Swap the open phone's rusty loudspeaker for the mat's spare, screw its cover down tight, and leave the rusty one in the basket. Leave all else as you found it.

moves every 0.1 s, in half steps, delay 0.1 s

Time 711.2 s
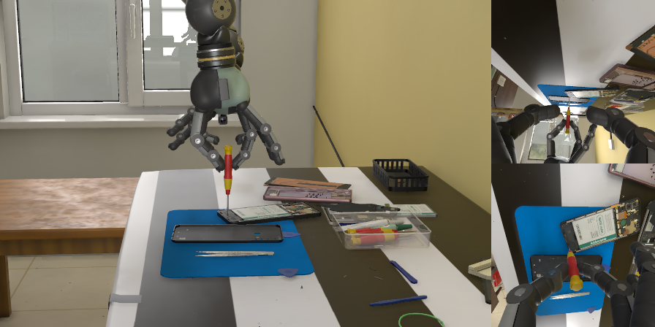C513 R492567526510599497598490515006t500488644i523578645m500511646r477578645e511449476 L492571579503571429600500504029t500524629i523398629m500477631r477397629e439465653

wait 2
R499500497
R499504497
R499506497
R499504497
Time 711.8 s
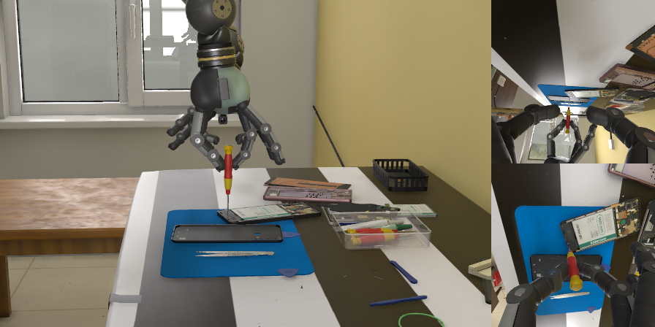C513 R492567526510599497598490515006t500488644i523578645m500511646r477578645e511449476 L492571579503571429600500504029t500524629i523398629m500477631r477397629e438465653

hold
hold
R496504498500548500500
R496504500501596498500
R496502500501614498500
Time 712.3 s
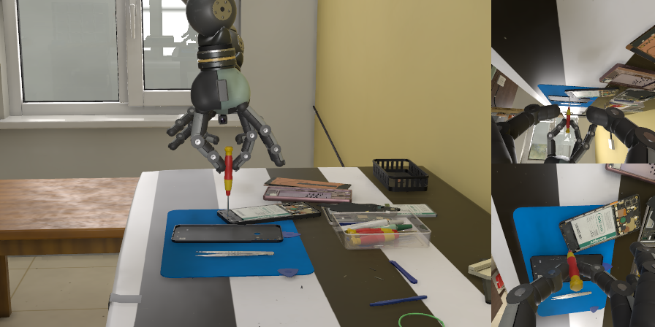C513 R492567526510599496600490502005t500488644i523578645m500511646r477578645e511451476 L492571578503571429600500504029t500524629i523398629m500477631r477397629e439465653

R494504499500616500500
R496504500500618500500
R497502501501618498500
R498502499501618498500e503514488
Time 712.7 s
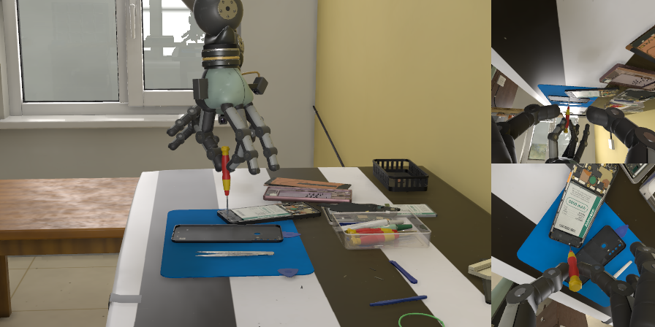C513 R492567526503599490567490427005t500488644i523578645m500511646r477578645e511458475 L492571579503571429600500504029t500524629i523398629m500477631r477397629e439465653

R498504499501618498500
R500502500501616498500e505512478
R500502500503614499500e506510476
R500504500503616499500
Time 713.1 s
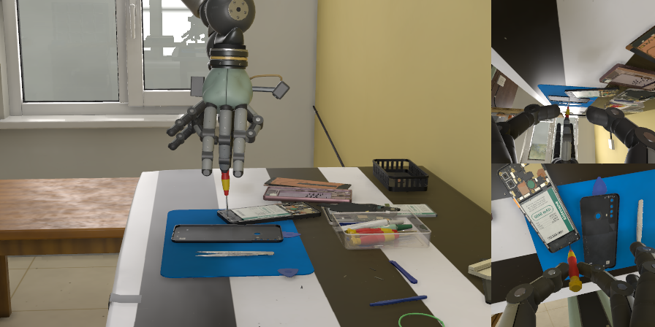C513 R492567527495599491487490401005t500488644i523578645m500511646r477578645e512462471 L492571579503571429600500504029t500524629i523398629m500477631r477397629e438466653

R499504497502616501500
R499502497500616500500e505514463
R501502498500616500500
R501504498501616498500e502524466
